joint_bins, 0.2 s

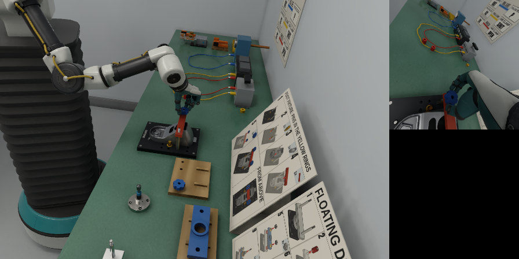R joints 22 28 88 50 -80 -36, 521 -339 935, 0 0 -100, 80 60 0, 34, tips 14 21 124, 24 69 125, 6 69 126, -10 40 66, -21 39 59. Torso joints 442. Base. Camera 278 -1220 1511, 26 77 -59, 96 -25 10

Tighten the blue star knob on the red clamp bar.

127 127 130 124 129 133 49 129 133 127 128 127 127 128 127 127 128 128 128 128 128 128 128 128 128 128
